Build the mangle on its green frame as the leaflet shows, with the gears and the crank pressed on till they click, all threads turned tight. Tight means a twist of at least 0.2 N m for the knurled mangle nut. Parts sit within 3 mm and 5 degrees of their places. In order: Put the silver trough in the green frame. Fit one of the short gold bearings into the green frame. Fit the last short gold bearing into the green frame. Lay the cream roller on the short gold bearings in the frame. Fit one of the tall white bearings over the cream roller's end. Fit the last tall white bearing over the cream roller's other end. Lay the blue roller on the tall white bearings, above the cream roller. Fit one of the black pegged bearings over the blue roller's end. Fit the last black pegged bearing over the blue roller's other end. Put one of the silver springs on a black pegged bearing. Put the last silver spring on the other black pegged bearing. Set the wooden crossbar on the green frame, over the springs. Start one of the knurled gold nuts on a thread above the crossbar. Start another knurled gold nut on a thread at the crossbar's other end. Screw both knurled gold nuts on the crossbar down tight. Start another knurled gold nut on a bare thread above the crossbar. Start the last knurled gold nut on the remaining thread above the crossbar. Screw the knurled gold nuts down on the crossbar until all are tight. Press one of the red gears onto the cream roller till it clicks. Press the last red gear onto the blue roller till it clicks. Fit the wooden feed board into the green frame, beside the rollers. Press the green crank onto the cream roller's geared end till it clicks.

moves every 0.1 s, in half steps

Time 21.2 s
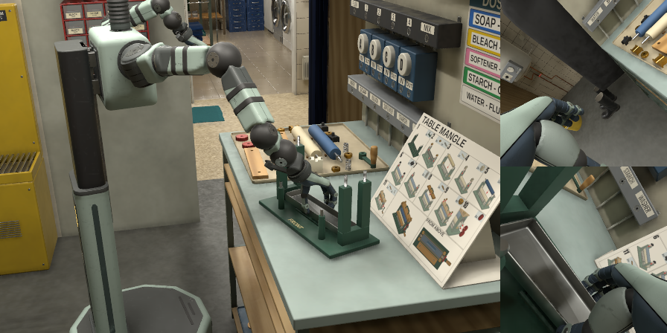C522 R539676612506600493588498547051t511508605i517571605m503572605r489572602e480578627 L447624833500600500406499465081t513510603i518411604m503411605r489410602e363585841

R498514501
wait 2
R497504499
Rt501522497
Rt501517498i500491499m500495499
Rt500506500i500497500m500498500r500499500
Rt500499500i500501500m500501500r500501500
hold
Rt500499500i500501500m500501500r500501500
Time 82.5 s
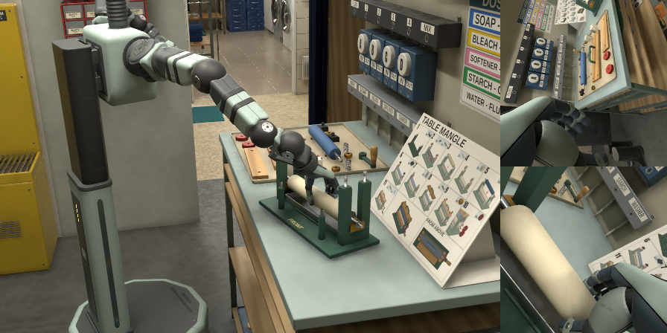C522 R540668610501600499585500553038t513513605i517564606m503563605r490563602e470588630 L418623838529592526420509559040t512487604i518434606m504435605r489434602e372524815

Rr500501500
Ri500501500m500501500r500502500
Rt500500499i500501500m500502500r500502500
Rt500496500i500505500m500506500r500505500
Rt500492500i500509500m500508500r500508500
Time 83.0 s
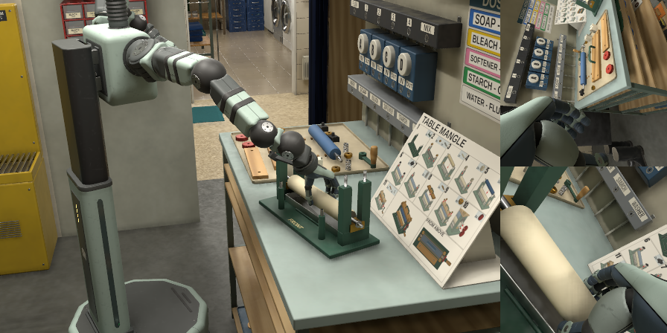C522 R540669610501600499585500553043t513511604i517566605m503566606r490566602e470588630 L418624838529592526420509559040t512487604i518434606m503435605r489434602e372524815

Ri500509500m500508500r500509500
R498500501t500496500i501505500r500506500
Rt500499500i501501500
hold
R498490501t500501500 L510502499500498500500e516500499
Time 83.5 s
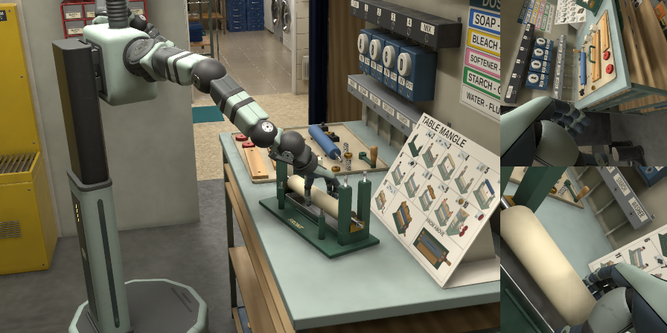C522 R540669610501600499585500553057t512504604i518574606m503574606r489574602e470588630 L418623838529592526420509559040t512487604i518434606m503435605r489434602e372524815

R498470501 L531500499499496503500e545500497
R501448502 L556500497495494504500e581502490
R501432502 L580500494494492506500e614510475
R499418503500498500500 L593502484492490507500e616514462
R498406501 L598502472490488507500e591512455
